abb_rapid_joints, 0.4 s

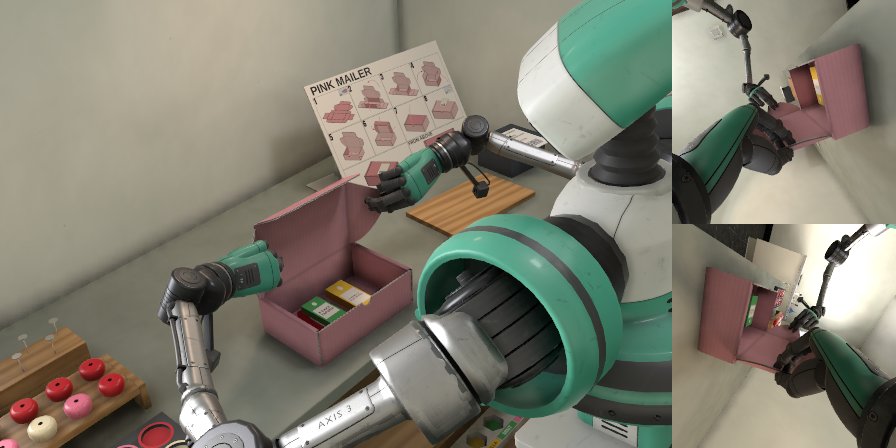R joints 34 45 -24 97 109 -59 -134, 559 -137 167, 78 49 -39, -53 85 1, 0, tips 14 39 123, 23 51 124, 6 54 124, -10 43 56, -22 42 51. L joints 47 58 -45 96 128 -48 -143, 558 144 166, 78 -50 -39, 54 84 0, 0, tips 15 -38 123, 25 -50 125, 5 -53 123, -10 -43 56, -22 -42 51. Torso joints 281. Base. Camera -283 690 808, 65 -57 -50, -69 -72 -9
T_ROB_R: MoveAbsJ [33.8,44.7,-23.5,96.7,109.3,-59.0,-134.0], vmax, fine, tool0;
T_ROB_R: g_MoveTo 0.0;
T_ROB_R: Set_thumb [14.5,38.6,123.1];
T_ROB_R: Set_index [23.1,50.6,124.3];
T_ROB_R: Set_middle [5.8,53.6,123.8];
T_ROB_R: Set_ring [-10.1,43.2,55.8];
T_ROB_R: Set_little [-21.8,41.7,51.1];
T_ROB_L: MoveAbsJ [46.9,57.7,-45.4,96.3,128.3,-48.4,-143.3], vmax, fine, tool0;
T_ROB_L: g_MoveTo 0.0;
T_ROB_L: Set_thumb [14.9,-38.0,122.8];
T_ROB_L: Set_index [24.6,-49.8,124.5];
T_ROB_L: Set_middle [4.9,-52.8,122.8];
T_ROB_L: Set_ring [-9.8,-43.1,55.8];
T_ROB_L: Set_little [-22.0,-42.0,50.9];
Set_torso [281.1];
Set_base [0.0,0.0,0.0];

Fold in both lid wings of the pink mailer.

T_ROB_R: MoveAbsJ [26.6,49.4,-26.5,112.4,90.0,-37.0,-111.9], vmax, fine, tool0;
T_ROB_R: Set_thumb [17.7,60.0,113.6];
T_ROB_R: Set_index [20.1,38.5,118.5];
T_ROB_R: Set_middle [5.8,45.1,118.7];
T_ROB_R: Set_ring [-10.2,43.5,55.5];
T_ROB_R: Set_little [-21.1,40.8,52.0];
T_ROB_L: MoveAbsJ [49.3,64.7,-56.7,112.1,110.8,-20.6,-120.1], vmax, fine, tool0;
T_ROB_L: Set_thumb [17.5,-61.1,113.8];
T_ROB_L: Set_index [19.9,-37.7,118.0];
T_ROB_L: Set_middle [5.1,-44.8,119.1];
T_ROB_L: Set_ring [-9.9,-43.4,55.7];
T_ROB_L: Set_little [-21.7,-42.0,50.9];
Set_base [0.2,0.2,0.0];
